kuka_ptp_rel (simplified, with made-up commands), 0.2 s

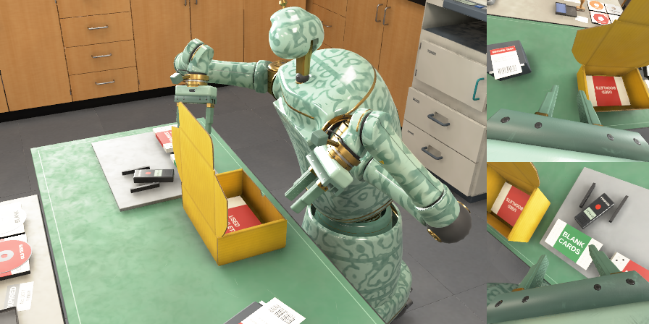R joints 115 34 -59 121 -121 109 3, 518 -49 889, 19 44 -88, 77 -62 -14, 77. L joints 150 113 -71 130 -114 114 -23, 419 460 953, 69 -8 -72, -11 -99 1, 36. Torso joints 58. Base. Camera 801 1321 1582, -26 -83 -50, -95 30 0

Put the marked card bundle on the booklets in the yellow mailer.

R: PTP_REL {A1 -5.67, A2 9.80, A3 4.53, A4 -0.18, A5 8.29, A6 -5.45, A7 -18.28}
R: GRIP(87.2)
L: PTP_REL {A1 0.20, A2 0.30, A3 -0.27, A4 0.00, A5 0.32, A6 -0.37, A7 -0.16}
